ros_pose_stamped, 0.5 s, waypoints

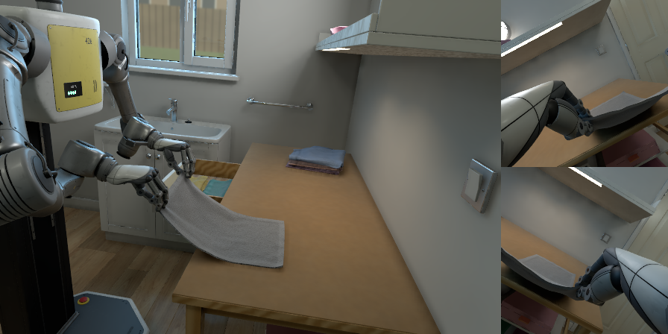R 408 -118 951, 49 14 -86, 87 0 50, 0, tips 17 42 135, 26 54 136, 9 54 136, -12 51 132. L 406 108 952, 49 -19 -85, -87 0 -50, 0, tips 17 -39 135, 25 -55 136, 8 -53 137, -11 -52 132. Base. Camera 735 -912 1363, -11 94 -33, 99 14 8
right_pose: {position: {x: 0.4084, y: -0.1185, z: 0.9513}, orientation: {x: 0.668, y: 0.695, z: 0.231, w: 0.133}}
right_gripper: {position: 0.0000}
right_thumb: {thumb_x: 0.0171, thumb_y: 0.0419, thumb_z: 0.1349}
right_index: {index_x: 0.0264, index_y: 0.0537, index_z: 0.1356}
right_middle: {middle_x: 0.0090, middle_y: 0.0542, middle_z: 0.1362}
right_ring: {ring_x: -0.0116, ring_y: 0.0509, ring_z: 0.1316}
left_pose: {position: {x: 0.4061, y: 0.1075, z: 0.9516}, orientation: {x: -0.664, y: 0.697, z: -0.245, w: 0.117}}
left_gripper: {position: 0.0000}
left_thumb: {thumb_x: 0.0165, thumb_y: -0.0389, thumb_z: 0.1354}
left_index: {index_x: 0.0251, index_y: -0.0547, index_z: 0.1359}
left_middle: {middle_x: 0.0077, middle_y: -0.0535, middle_z: 0.1365}
left_ring: {ring_x: -0.0113, ring_y: -0.0518, ring_z: 0.1317}
base: {forward: 0.0000, left: 0.0000, turn_left: 0.000}

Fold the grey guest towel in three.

right_pose: {position: {x: 0.4283, y: -0.1175, z: 0.9499}, orientation: {x: 0.684, y: 0.706, z: 0.168, w: 0.071}}
right_gripper: {position: 0.0002}
right_thumb: {thumb_x: 0.0221, thumb_y: 0.0780, thumb_z: 0.1169}
right_index: {index_x: 0.0191, index_y: 0.0331, index_z: 0.1257}
right_middle: {middle_x: 0.0053, middle_y: 0.0427, middle_z: 0.1292}
left_pose: {position: {x: 0.4251, y: 0.1088, z: 0.9504}, orientation: {x: -0.686, y: 0.702, z: -0.186, w: 0.054}}
left_thumb: {thumb_x: 0.0213, thumb_y: -0.0777, thumb_z: 0.1174}
left_index: {index_x: 0.0193, index_y: -0.0340, index_z: 0.1257}
left_middle: {middle_x: 0.0049, middle_y: -0.0412, middle_z: 0.1297}
left_ring: {ring_x: -0.0114, ring_y: -0.0526, ring_z: 0.1317}
base: {forward: 0.0001, left: 0.0001, turn_left: 0.000}
